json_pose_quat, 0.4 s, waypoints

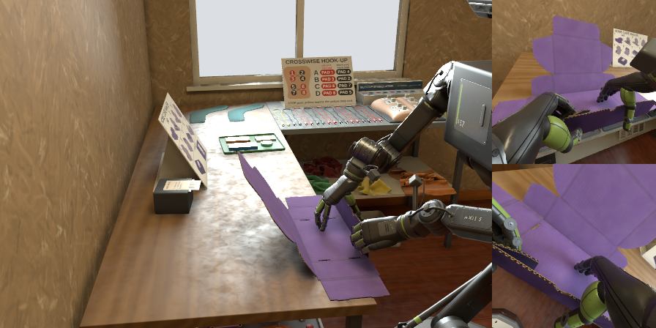R 424 -42 787, -18 -1 -98, 98 0 -18, 96, tips 18 -9 122, 21 104 125, 4 106 125, -13 107 122, -28 104 102. L 394 92 813, 0 -71 -71, -100 1 -1, 18, tips 16 -35 122, 21 -69 125, 4 -65 125, -12 -64 122, -27 -66 110. Base. Camera 801 1171 1447, -8 -93 -36, -100 9 -2
{"right": {"position": [0.424, -0.042, 0.787], "rotation": [0.060, -0.705, -0.703, 0.067], "gripper": 0.096, "thumb": [0.018, -0.009, 0.122], "index": [0.021, 0.104, 0.125], "middle": [0.004, 0.106, 0.125], "ring": [-0.013, 0.107, 0.122], "little": [-0.028, 0.104, 0.102]}, "left": {"position": [0.394, 0.092, 0.813], "rotation": [0.268, 0.647, -0.659, 0.275], "gripper": 0.018, "thumb": [0.016, -0.035, 0.122], "index": [0.021, -0.069, 0.125], "middle": [0.004, -0.065, 0.125], "ring": [-0.012, -0.064, 0.122], "little": [-0.027, -0.066, 0.110]}, "base": [0.000, 0.000, 0.000]}

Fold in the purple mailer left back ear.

{"right": {"position": [0.418, -0.042, 0.775], "rotation": [0.081, -0.700, -0.704, 0.088], "thumb": [0.019, -0.008, 0.123], "index": [0.021, 0.106, 0.125], "middle": [0.006, 0.102, 0.127], "ring": [-0.013, 0.106, 0.121], "little": [-0.028, 0.105, 0.103]}, "left": {"position": [0.394, 0.116, 0.815], "gripper": 0.063, "thumb": [0.015, -0.010, 0.124], "index": [0.021, -0.087, 0.125], "middle": [0.004, -0.085, 0.126], "ring": [-0.012, -0.086, 0.122], "little": [-0.027, -0.088, 0.109]}}
